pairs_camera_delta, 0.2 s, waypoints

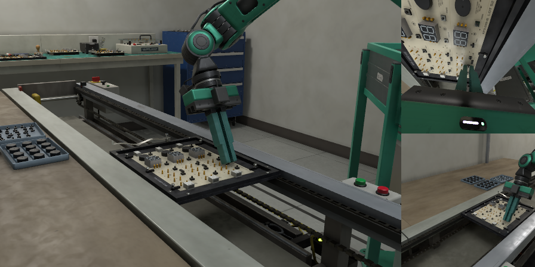R 63 56 923, 26 96 -14, 83 -14 54, 7. Camera 322, 1 -96 -27

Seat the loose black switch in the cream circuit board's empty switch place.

position x=+0 y=+0 z=+0 rotation rx=+0.0 ry=+0.0 rz=+0.1 grip=+15
